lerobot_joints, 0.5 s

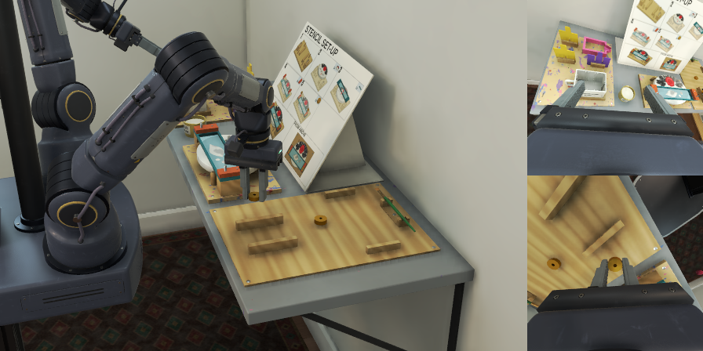R joints 8 36 38 108 134 -61 -1, 417 -97 53, 0 0 -100, -83 56 0, 25. L joints 33 -6 -35 113 52 62 81, 326 472 188, 78 -23 -58, -11 -96 24, 110. Torso joints 447. Base. Camera 42 -1453 838, 25 85 -47, 96 -29 -1
{"right_j1.pos": 8.4, "right_j2.pos": 35.7, "right_j3.pos": 37.6, "right_j4.pos": 108.2, "right_j5.pos": 134.2, "right_j6.pos": -61.2, "right_j7.pos": -1.0, "right_grip.pos": 23, "left_j1.pos": 33.1, "left_j2.pos": -5.8, "left_j3.pos": -34.6, "left_j4.pos": 112.5, "left_j5.pos": 52.0, "left_j6.pos": 62.0, "left_j7.pos": 81.4, "left_grip.pos": 100, "t1.pos": 447.4, "forward.pos": 0.0, "left.pos": 0.0, "turn_left.pos": 0.0}

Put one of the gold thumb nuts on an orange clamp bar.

{"right_j1.pos": 0.4, "right_j2.pos": 40.8, "right_j3.pos": 41.9, "right_j4.pos": 93.7, "right_j5.pos": 136.2, "right_j6.pos": -73.8, "right_j7.pos": -11.7, "right_grip.pos": 0, "left_j1.pos": 33.1, "left_j2.pos": -5.8, "left_j3.pos": -34.6, "left_j4.pos": 112.5, "left_j5.pos": 52.0, "left_j6.pos": 62.0, "left_j7.pos": 81.4, "left_grip.pos": 100, "t1.pos": 447.4, "forward.pos": 0.2, "left.pos": 0.1, "turn_left.pos": 0.0}
